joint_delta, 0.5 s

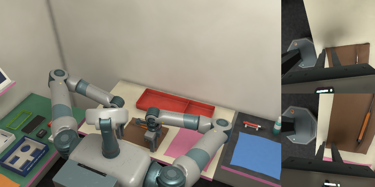R joints 80 17 -89 121 -99 93 13, 443 1 13, 0 0 -100, 100 -1 0, 25. L joints 102 46 -116 133 84 -72 -4, 444 215 13, 0 0 -100, 100 0 0, 23. Torso joints 616. Base. Camera -528 -451 1329, 67 36 -65, 44 -90 -4

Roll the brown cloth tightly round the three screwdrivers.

R499500498499497499499480 L497500498500494502501490 B500500500
